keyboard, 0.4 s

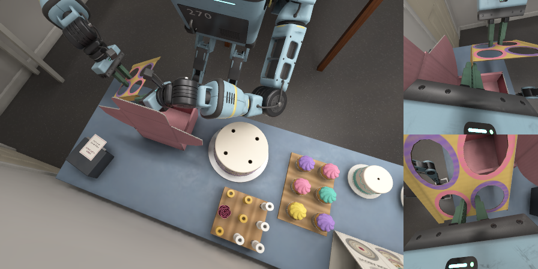R -300 649 455, 41 88 -22, -33 -8 -94, 20. L -225 594 341, -81 54 24, 47 35 81, 1. Base. Camera 819, -2 94 34, 100 2 0

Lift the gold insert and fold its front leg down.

R> x5 L> d2 f1 w4 i13 q9 l4 x1
